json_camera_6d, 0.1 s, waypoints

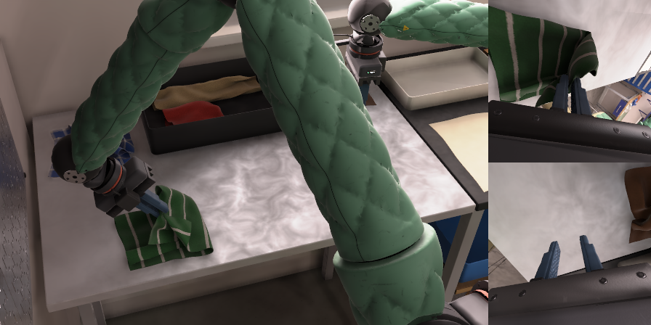R 253 -140 1377, 1 76 65, -12 -65 75, 33. L -166 91 1215, 59 48 65, 75 -62 -23, 7. Camera 943, 0 -75 -66
{"right": {"position": [0.253, -0.140, 1.377], "rotation": [-0.992, 0.085, -0.090, -0.124, -0.649, 0.751], "gripper": 0.033}, "left": {"position": [-0.166, 0.091, 1.215], "rotation": [-0.297, -0.623, 0.724, 0.750, -0.622, -0.227], "gripper": 0.007}}

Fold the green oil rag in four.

{"right": {"position": [0.253, -0.140, 1.377], "rotation": [-0.992, 0.085, -0.090, -0.124, -0.649, 0.751], "gripper": 0.033}, "left": {"position": [-0.188, 0.100, 1.214], "rotation": [-0.297, -0.622, 0.724, 0.717, -0.646, -0.261], "gripper": 0.005}}
